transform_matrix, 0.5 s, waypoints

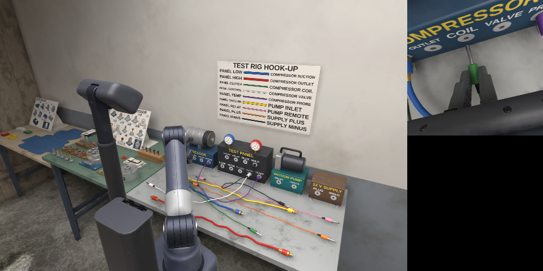R 618 354 868, 50 0 -86, 0 -100 0, 13. Base. Camera -466 -441 1643, 77 49 -41, 52 -85 -3
matrix: 0.865 0.001 0.502 0.618 0.000 -1.000 0.003 0.354 0.502 -0.003 -0.865 0.868; gripper: 0.013
base: 0.000 0.000 0.000

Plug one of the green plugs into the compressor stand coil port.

matrix: 0.865 -0.006 0.502 0.630 -0.007 -1.000 -0.002 0.354 0.502 -0.002 -0.865 0.869; gripper: 0.000
